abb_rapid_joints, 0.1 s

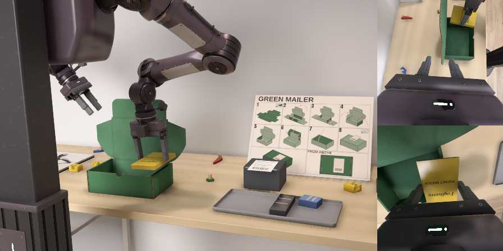R joints 48 33 -85 104 -81 -44 165, 342 -108 120, 8 -8 -99, -14 -99 7, 89. L joints 47 69 -67 112 -50 7 32, 431 163 253, 12 -62 -78, -99 -2 -14, 45. Torso joints 899. Base. Camera -894 -745 492, 91 37 -19, 37 -93 -3
T_ROB_R: MoveAbsJ [48.1,32.8,-85.3,103.6,-81.2,-44.1,165.2], vmax, fine, tool0;
T_ROB_R: g_MoveTo 89.2;
T_ROB_L: MoveAbsJ [46.9,69.2,-67.1,111.6,-49.7,7.3,32.2], vmax, fine, tool0;
T_ROB_L: g_MoveTo 45.0;
Set_torso [899.3];
Set_base [0.0,0.0,0.0];

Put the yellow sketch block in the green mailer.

T_ROB_R: MoveAbsJ [54.3,22.9,-91.4,96.3,-78.6,-37.1,164.8], vmax, fine, tool0;
T_ROB_R: g_MoveTo 78.2;
T_ROB_L: MoveAbsJ [46.8,69.3,-67.1,111.8,-49.7,7.3,32.3], vmax, fine, tool0;
Set_base [-0.1,0.0,0.0];
